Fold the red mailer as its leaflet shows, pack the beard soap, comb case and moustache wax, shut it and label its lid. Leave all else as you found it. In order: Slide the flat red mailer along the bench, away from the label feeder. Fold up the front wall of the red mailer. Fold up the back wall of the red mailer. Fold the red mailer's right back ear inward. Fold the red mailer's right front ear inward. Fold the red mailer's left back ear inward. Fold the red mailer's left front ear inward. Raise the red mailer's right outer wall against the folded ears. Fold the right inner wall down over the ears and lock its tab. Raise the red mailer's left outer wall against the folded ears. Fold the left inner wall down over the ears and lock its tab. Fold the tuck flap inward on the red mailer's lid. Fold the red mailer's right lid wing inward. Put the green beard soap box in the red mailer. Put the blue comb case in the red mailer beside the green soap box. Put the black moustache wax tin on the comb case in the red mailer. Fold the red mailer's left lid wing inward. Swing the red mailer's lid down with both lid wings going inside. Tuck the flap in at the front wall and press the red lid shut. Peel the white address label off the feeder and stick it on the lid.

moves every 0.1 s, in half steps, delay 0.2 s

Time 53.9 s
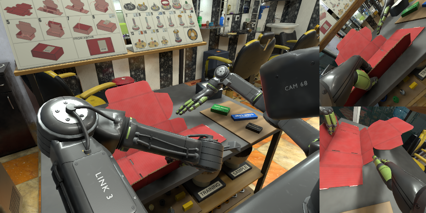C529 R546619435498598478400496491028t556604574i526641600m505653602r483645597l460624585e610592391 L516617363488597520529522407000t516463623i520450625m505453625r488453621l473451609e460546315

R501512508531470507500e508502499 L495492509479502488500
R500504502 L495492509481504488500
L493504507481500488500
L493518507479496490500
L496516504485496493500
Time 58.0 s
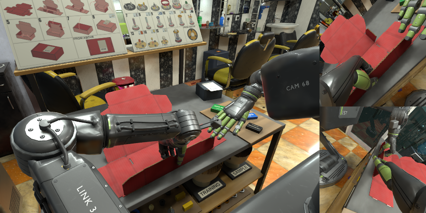C529 R571609386495600498413495450027t556604574i527641600m504650606r483645597l460624585e654591372 L513618366504600492531491405000t516465624i522451625m505454624r488453621l473451609e452551311

R494566499498510500500
R467528532498526498500
R452502545494534497500 Lt501473489i497517492m500507496
R448494542485532493500
R449490533479528490500l499499501
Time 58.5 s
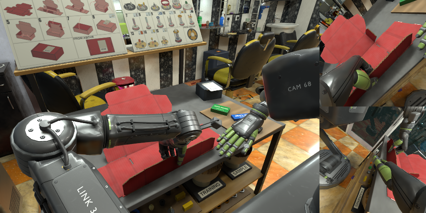C529 R575622381495600497410495457027t556604574i527641600m504650606r483645597l460624585e663588363 L514618366504600492531492405000t516465624i522451625m505454624r488453621l473451609e452551311

R450488523473522489500l499501499 Lm498509495
R451486513471518487500
R452486505469514487500r498500499l500501498
R455484497469512487500m499505494r499500500l500501499 Lt502472488m499507496
R459484490468510485500m499505493
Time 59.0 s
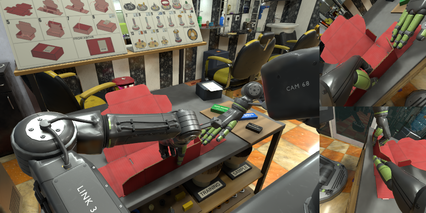C529 R562620388502597476402498481026t556604574i527641600m505649607r483645598l460623585e647596376 L514618366504600492531492405000t516465624i521451625m506455624r488453621l473451609e452551311

R462484482468510483500i500503496m500504495
R465486475468510481500m500500499e458498522 Lm500505497
R469486471470508481500i501503495
R472484467470508481500i501504495m500500499
R483482455468508481500i502504494m500504495
